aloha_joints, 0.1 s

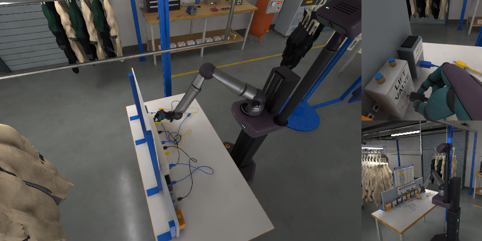R joints 34 68 22 85 52 -42 9, 671 -276 57, 65 -1 -76, -2 -100 0, 3, tips 14 34 124, 16 59 125, 7 45 63, -10 43 56, -22 41 51. Torso joints 763. Base. Camera 792 602 1087, -23 -61 -76, -94 34 1
[0.602, 1.180, 0.386, 1.484, 0.899, -0.724, 0.161, 0.03, 0.014, 0.034, 0.124, 0.016, 0.059, 0.125, 0.007, 0.045, 0.063, -0.010, 0.043, 0.056, -0.022, 0.041, 0.051, 0.763, 0.000, 0.000, 0.000]

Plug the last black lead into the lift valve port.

[0.588, 1.189, 0.388, 1.462, 0.916, -0.724, 0.146, 0.00, 0.020, 0.065, 0.109, 0.022, 0.028, 0.109, 0.007, 0.045, 0.063, -0.010, 0.043, 0.057, -0.021, 0.041, 0.052, 0.763, 0.000, 0.000, 0.000]
